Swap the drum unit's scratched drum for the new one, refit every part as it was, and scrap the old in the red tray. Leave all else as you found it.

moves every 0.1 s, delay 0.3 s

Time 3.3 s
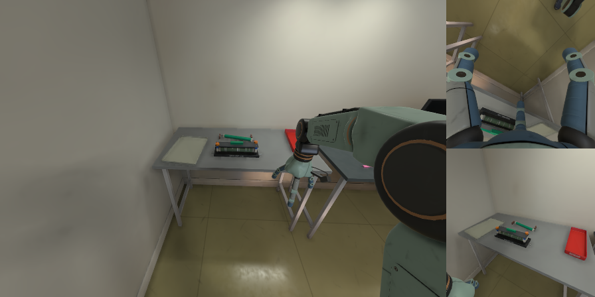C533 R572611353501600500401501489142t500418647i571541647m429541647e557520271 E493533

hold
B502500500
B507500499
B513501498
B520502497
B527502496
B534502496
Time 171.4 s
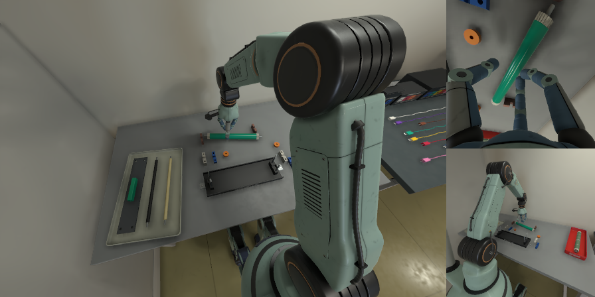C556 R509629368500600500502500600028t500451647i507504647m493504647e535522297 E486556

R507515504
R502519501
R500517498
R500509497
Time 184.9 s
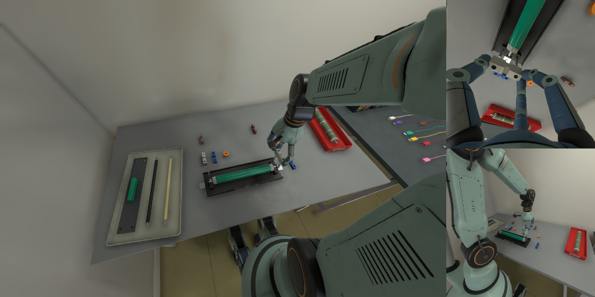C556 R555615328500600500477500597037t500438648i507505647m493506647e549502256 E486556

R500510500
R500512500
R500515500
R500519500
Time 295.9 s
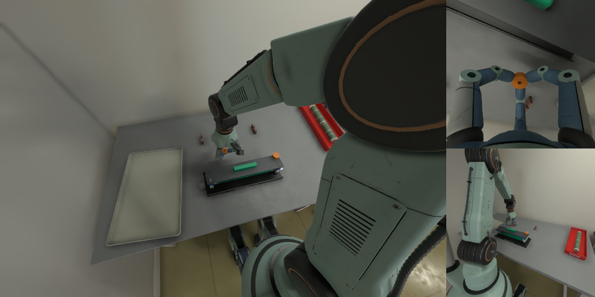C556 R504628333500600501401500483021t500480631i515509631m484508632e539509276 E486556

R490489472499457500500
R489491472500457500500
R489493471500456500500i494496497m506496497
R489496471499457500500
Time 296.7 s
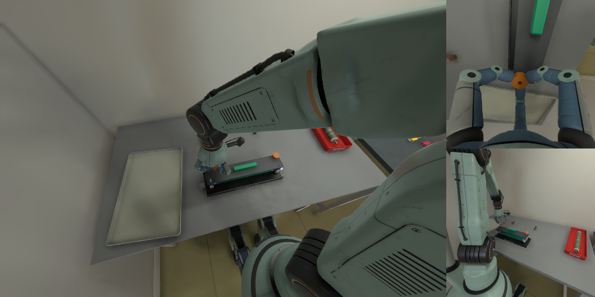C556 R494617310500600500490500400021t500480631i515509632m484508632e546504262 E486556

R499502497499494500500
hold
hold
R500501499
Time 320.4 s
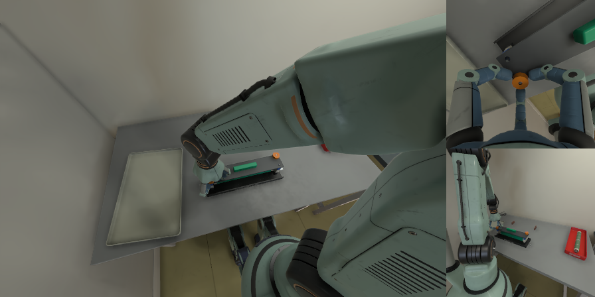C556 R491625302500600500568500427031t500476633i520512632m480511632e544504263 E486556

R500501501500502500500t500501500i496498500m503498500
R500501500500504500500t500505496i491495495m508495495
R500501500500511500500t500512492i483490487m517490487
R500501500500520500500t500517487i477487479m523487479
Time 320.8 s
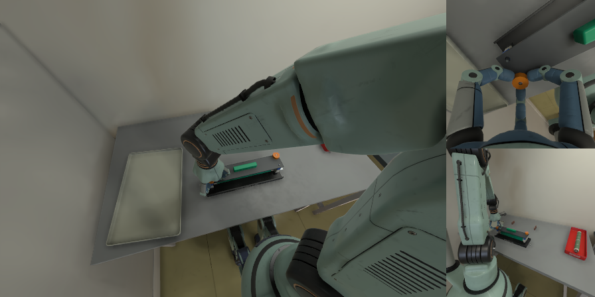C556 R491625302500600500567500426024t500480633i518510632m483510632e544504263 E486556

R500500500500534500500t500515489i480488482m520487482
R500499501500546500500t500514491i481489485m518488485
R500499501500553500500t500513492i482490486m516488486
R500499501499553500500t500512492i483490487m516488487
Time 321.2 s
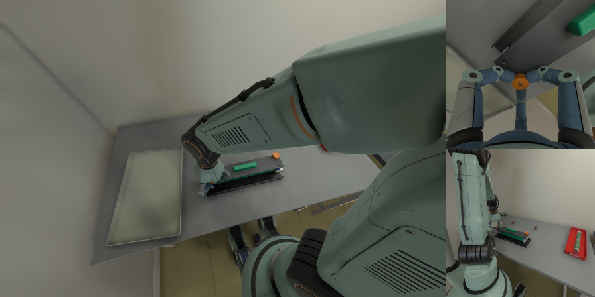C556 R492625302500600500553500415019t500482631i515509631m486510631e544504263 E486556

R500499501499553500500t500511493i484491488m515488488
R500499501500554500500i485491489m514489489
R501499501500554500500m513489489
R501499501499554500500t500510493i486491489
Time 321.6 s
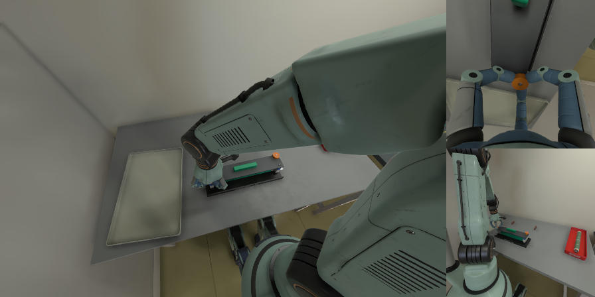C556 R491625302500600500482500402019t500482631i515509631m486510631e544504263 E486556

R501500501499554500500t500510494m513489490
R501500500500554500500t500509494i486492490m512489490
R501499500500553500500i486492490
R501500500499554500500
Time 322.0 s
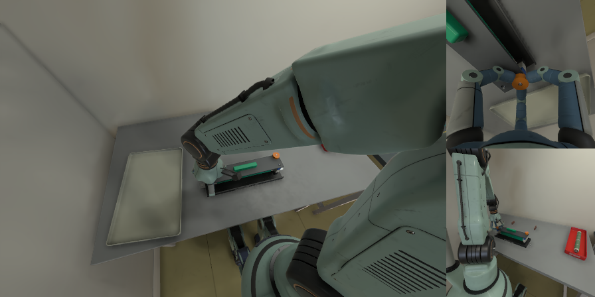C556 R491625302500600500416500445019t500482631i515509631m486510631e544504263 E486556

R501500500499554500500
R501500500500554500500
R501500500500553500500
R501500500500554500500
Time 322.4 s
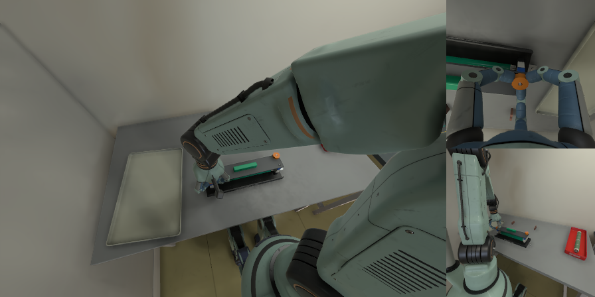C556 R491625302500600500403500523020t500482631i515509631m486509631e544504263 E486556

R501500500499553500500
R501500499499553500500
R501500499500553500500
R501500499500554500500
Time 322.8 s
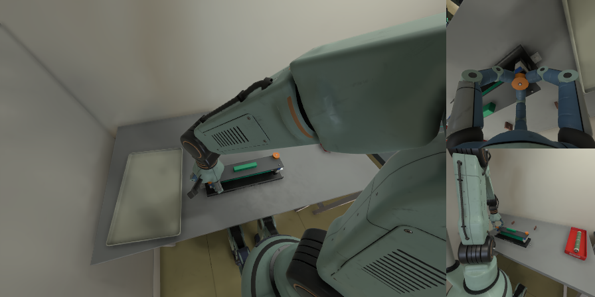C556 R491625302500600500450500587020t500482631i515509631m486509631e544504263 E486556

R500500499500553500500
R500500499500553500500
R500500499500554500500
R500500499500553500500t500510494i486491489m512489489
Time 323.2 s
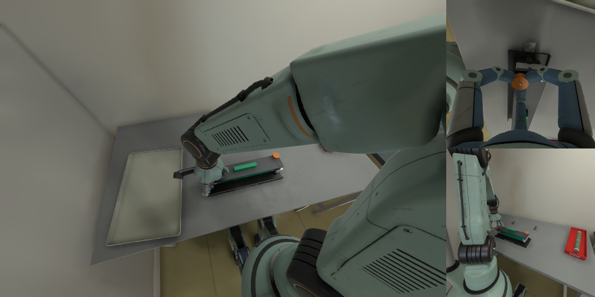C556 R492625302500600500528500596020t500482631i515509631m486509631e544504263 E486556

R500500500500553500500
R500500500500553500500
R499500500500554500500
R499500500500551500500
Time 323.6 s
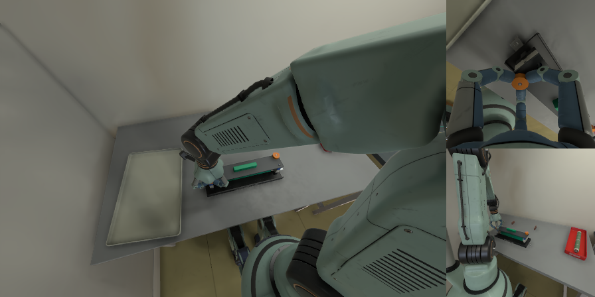C556 R492625302500600500589500546020t500482631i515509631m486509631e544504263 E486556

R499499500500531500500t500511493i485491489m513489489
R499499500500511500500
hold
hold
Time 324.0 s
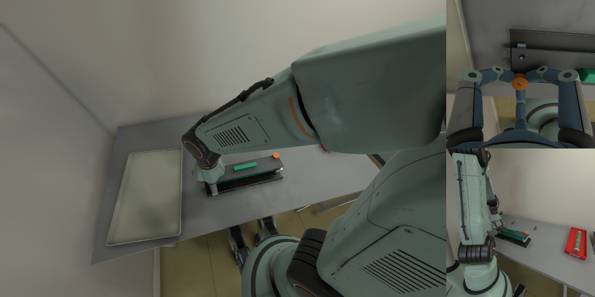C556 R492625302500600500595500469020t500481631i515508631m485509631e544504263 E486556

R499500501500499500500t500509495i489493492m510491492
R499500501500498500500t500503499i496497498m504497498
Rt500499500i501500500m499500500
R499500500500494500500t500497500i503501500m498501500
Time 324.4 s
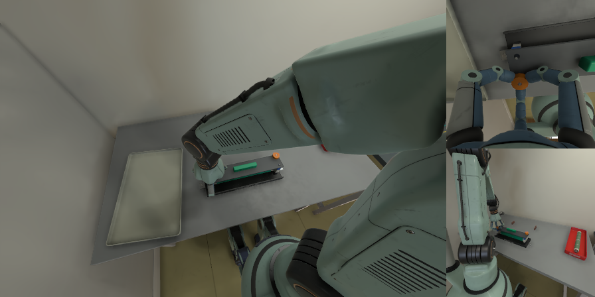C556 R492625302500600500592500460019t500481631i515508631m485509631e544504263 E486556

R500500500500475500500t500496500i503501500m498501500
R500500500500455500500
R500500500501446500500t500499500
R500500500501445500500
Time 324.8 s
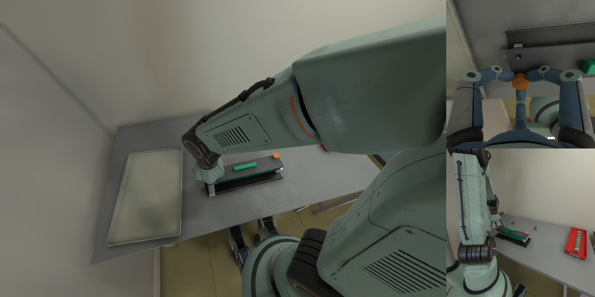C556 R492625302500600500595500468024t500479632i517510631m483510631e544504263 E486556

R500500500500445500500
R500500500500444500500i500501500m499501500
R500500500500446500500
R500500500500445500500t500499500i501501500m498501500
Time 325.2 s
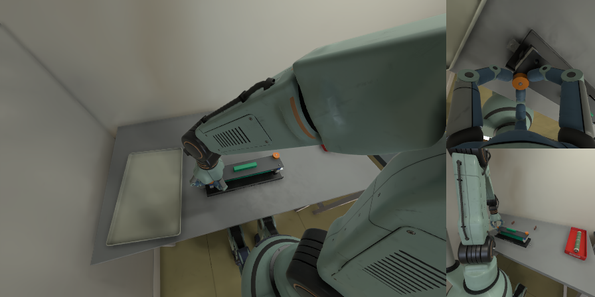C556 R492625302500600500589500546027t500477632i519510632m482510631e544504263 E486556

R500500500500444500500t500499501i501501501m498501501
R500500500501446500500
R500500500501446500500i501501501
R500500500500446500500
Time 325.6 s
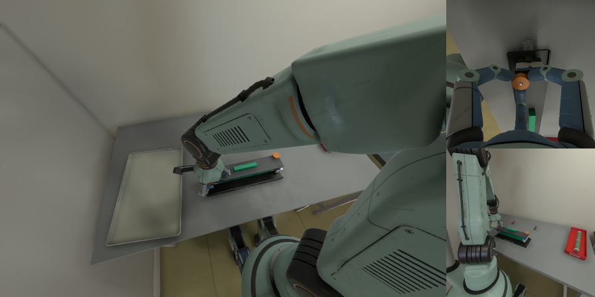C556 R492625302500600500525500597029t500477632i519511632m481511631e544504263 E486556

R500499500500446500500
R500499501500444500500
R500500500500444500500
R500500500500444500500
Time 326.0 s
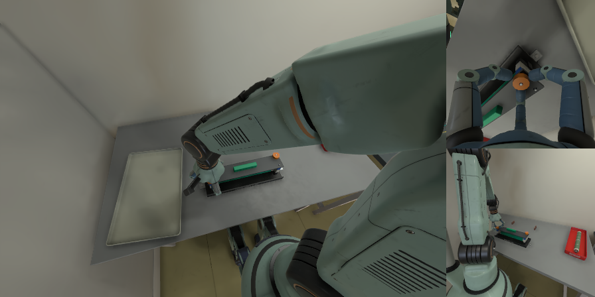C556 R492625302500600500446500584031t500476633i520512633m480512632e544504263 E486556

R500500500501446500500
R500500500501445500500
R500500500500445500500
R500500500500445500500
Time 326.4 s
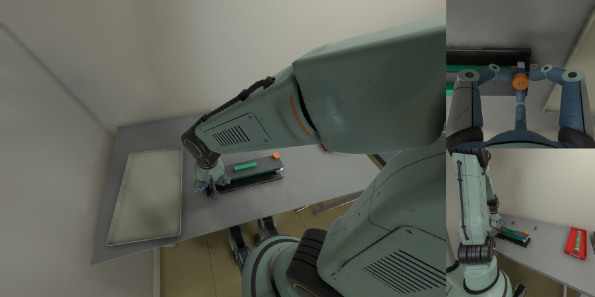C556 R492625302500600500401500516031t500476633i520512633m480512632e544504263 E486556

R500500500500444500500
R500500500501445500500
R500500500501445500500
R500500500500445500500
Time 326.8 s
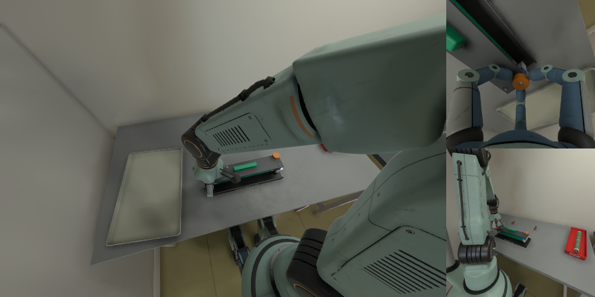C556 R492625302500600500422500438031t500476633i520512633m480512632e544504263 E486556

R500500500500445500500
R500500500500445500500
R500500500501444500500
R500500500501449500500
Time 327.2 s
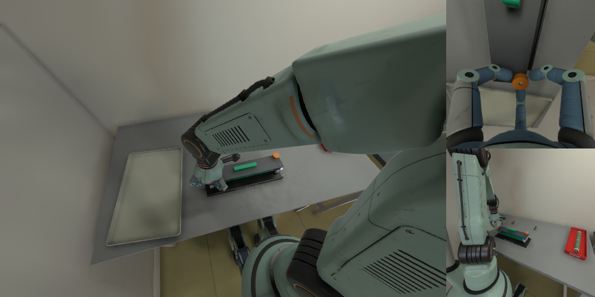C556 R492625302500600500493500400031t500476633i520512633m480512632e544504263 E486556

R500500500500468500500
hold
hold
hold
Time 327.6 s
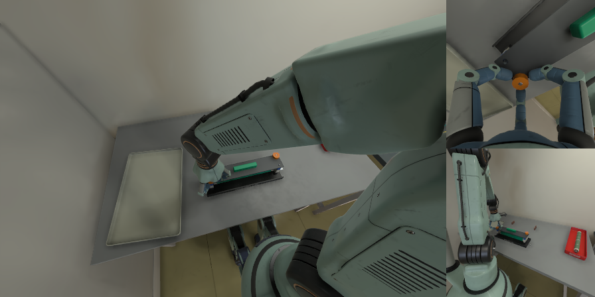C556 R492625302500600500564500423031t500476633i520512633m480512632e544504263 E486556

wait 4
R500501499t500505500i496497500m504497500
R500501499500501500500
R500500499500502500500t500505500i496497500
R501500500500504500500t500500499i499500500m501500500
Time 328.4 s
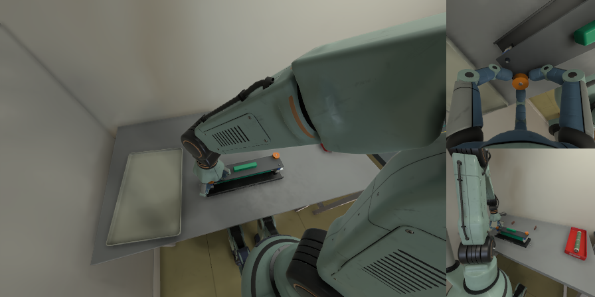C556 R492625302500600500567500426031t500476633i520512633m480512632e544504263 E486556

R501500500500511500500t500507495i490494493m510495493
R500500500500520500500t500515490i481489484m519489485
R500500500500534500500t500519487i477487479m522487479
R500499500500548500500t500515490i480490484m519488484
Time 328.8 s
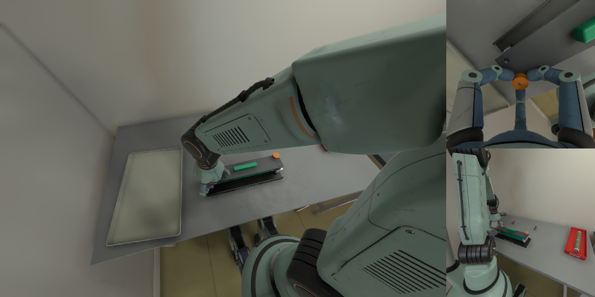C556 R492625302500600500563500423024t500479633i517510633m483510633e544504263 E486556

R500499500500554500500t500511493i484494489m514490489
R500499500500554500500
R500499500500555500500i483493488m515489488
R500499500499555500500
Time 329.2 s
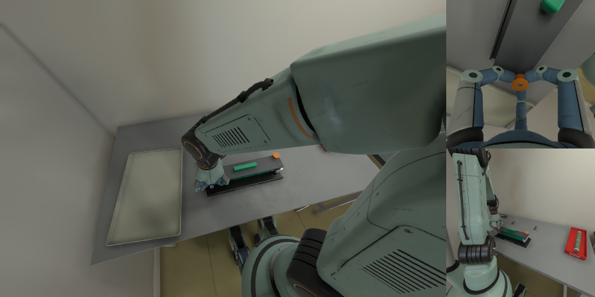C556 R492626302500600500511500401019t500482631i515507631m485510631e544504263 E486556

R500499500499555500500i484493489m515489488
R500499500500555500500i484494489m514489489
R501499500500556500500
R501499500500556500500t500510494i485494490m513490490
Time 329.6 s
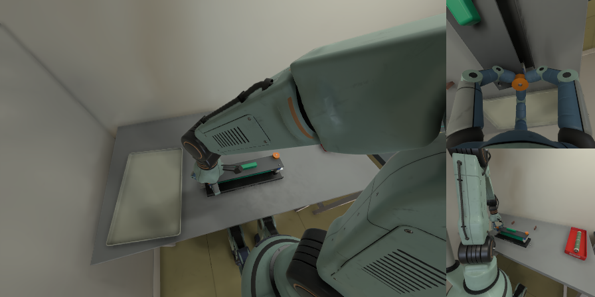C556 R492626301500600500434500425019t500482631i515507631m485510631e544504263 E486556

R501499500499556500500
R501499500499555500500t500509494i486494490
R501500500500555500500m513490490
R501500500500554500500i486495490m512490490
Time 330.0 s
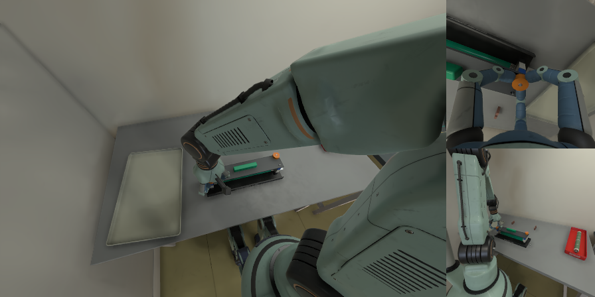C556 R492626301500600500400500498020t500482631i515508631m485509631e544504263 E486556

R501499500500556500500i486495491
R501499500500555500500
R501500500500555501500
R501500500499555501500
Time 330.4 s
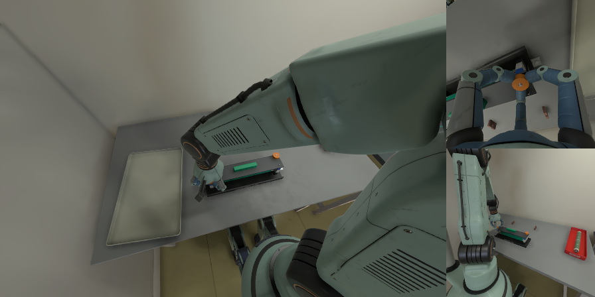C556 R491626302500600500431500573020t500482631i515508631m485510631e544504263 E486556

R501499499499555500500
R501499499500556500500i484496490m511488491
R501500499500556500500
R501500499499553500500
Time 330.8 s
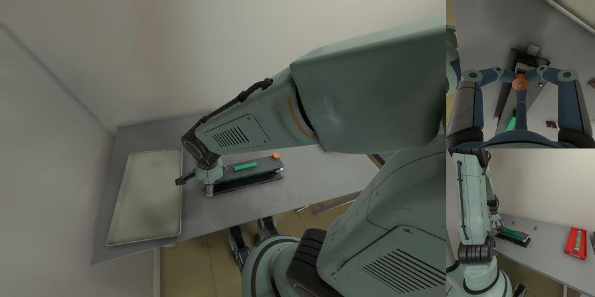C556 R491626302500600500507500600020t500482631i516507632m486510631e544504263 E486556

R501499499499534500500t500508495i482499490m509486491
hold
Ri481501490m507484491
hold
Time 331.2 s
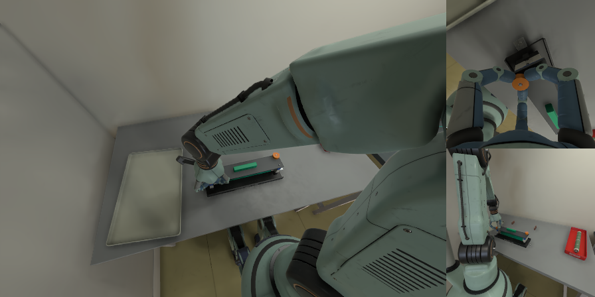C556 R492626302500600500574500567020t500482631i518505631m487512631e544504263 E486556

Rt500507496i487498492m507490493
Rt500502499i495500498m502496498
Rt500499500i501500500m499500500
R500499499t500497500i502502500m497501500
Rt500495500i503503500m495501500
Rt500494500i503505500m493501500
Rt500496501i503506500m492499501
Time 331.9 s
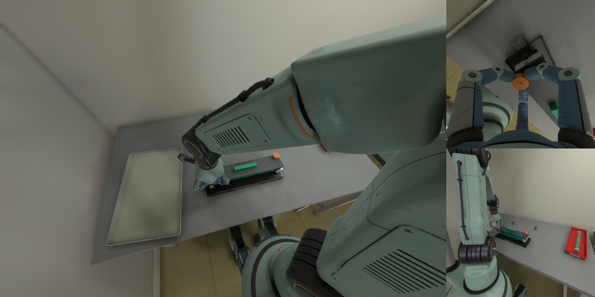C556 R492626302500600500577500564022t500481632i519505632m488513631e544504263 E486556

Ri500505501m495499502
hold
hold
hold
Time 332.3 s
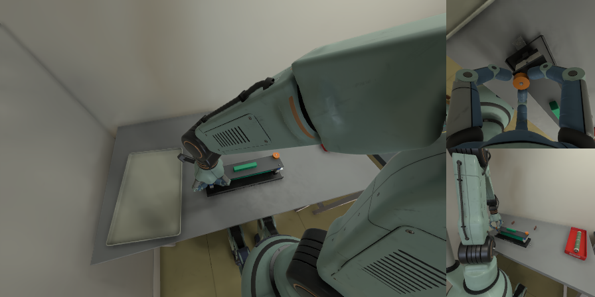C556 R492625301500600500577500563033t500475632i523509632m481514631e544504263 E486556

Rm500499500
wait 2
R500491500t500492502i510506505m490506505
R500481500t500487509i519511513m481511513
R501470500t500479514i518511513m481511513
R501462500i512507508
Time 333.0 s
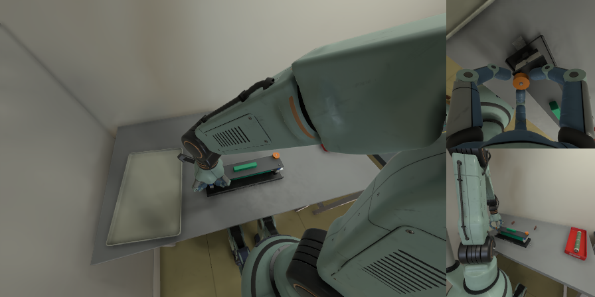C556 R492625301500600500577500563034t500475632i522512633m478512633e544504263 E486556

R500459500
R500460500t500497501
R500468500
R500478500
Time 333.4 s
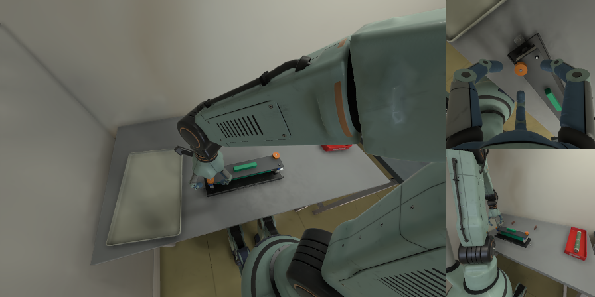C556 R492613301500600500577500563077t500455645i541523646m459524646e551503257 E486556

R499489500
R499496500
R500500500
hold
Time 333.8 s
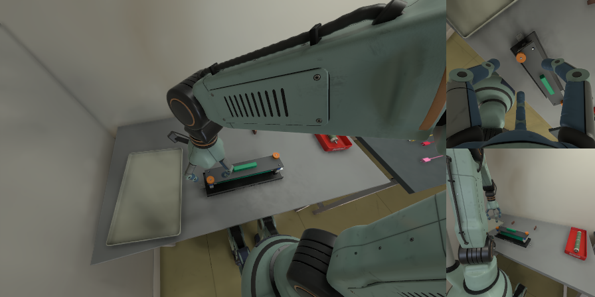C556 R492599301500600500577500563080t500452647i541524646m458524647e556502253 E486556

hold
hold
hold
hold
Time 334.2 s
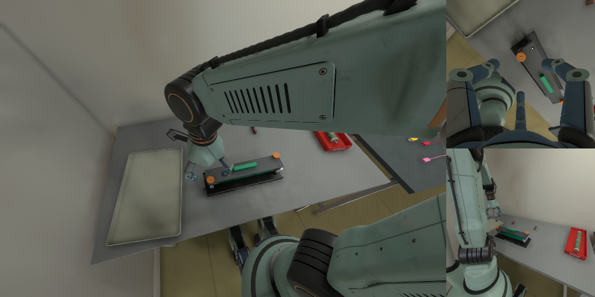C556 R492598301500600500577500563080t500452646i541524646m458524647e556502253 E486556

hold
hold
hold
hold
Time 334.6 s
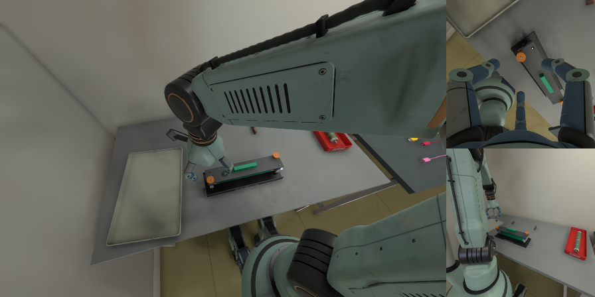C556 R492598301500600500577500563080t500452646i541524646m458524647e556502253 E486556

done
